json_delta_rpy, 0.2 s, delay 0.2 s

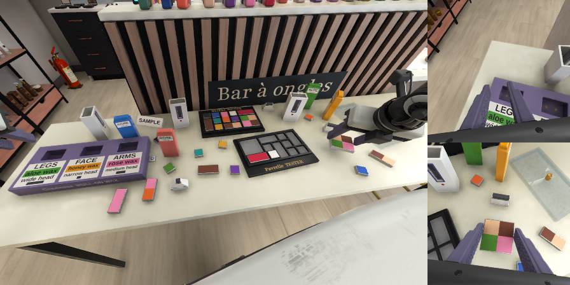R 324 -535 63, 38 -34 -86, -67 -74 0, 64. L 591 352 118, 60 12 -79, 20 -98 0, 35. Base. Camera 144 -28 430, 62 -24 -75, -35 -94 0

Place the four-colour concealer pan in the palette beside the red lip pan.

{"right": {"position": {"x": 7.3, "y": 17.7, "z": 1.4}, "rotation": {"roll": 0.1, "pitch": 0.0, "yaw": 8.0}, "grip": 0.47}}
